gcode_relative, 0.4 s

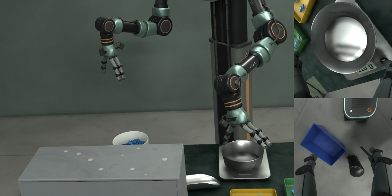R 433 -237 904, 0 0 -100, 0 100 0, 126, tips 0 -75 146, 12 74 147, -12 74 147. L 406 560 809, 1 34 -94, 0 -94 -34, 126, tips 0 100 127, 12 -101 130, -12 -100 130. Camera 1470 1528 1659, -52 -75 -40, -79 60 -11

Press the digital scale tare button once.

T1 G91 G1 X-0.1 Y-0.1 Z0.0
T2 G91 G1 X-1.6 Y0.3 Z-2.2 A0.0 B0.0 C0.0 S125.9
